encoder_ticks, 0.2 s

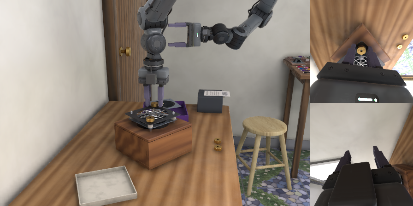R joints 20 43 -75 116 51 -18 117, 505 -100 345, 95 33 0, 0 0 -100, 70. L joints 84 30 -122 84 -55 -2 -123, 496 216 152, 0 0 -100, -100 -2 0, 35. Torso joints 609. Base. Camera 219 1211 508, 25 -91 -33, -97 -26 -2
2271,2538,1200,3365,2624,1848,3381,70,3006,2387,657,3003,1428,2031,643,35,609,0,0,2048

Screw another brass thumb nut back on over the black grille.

2271,2538,1200,3365,2624,1848,3381,70,2966,2405,727,2994,1385,1998,918,35,609,0,0,2048
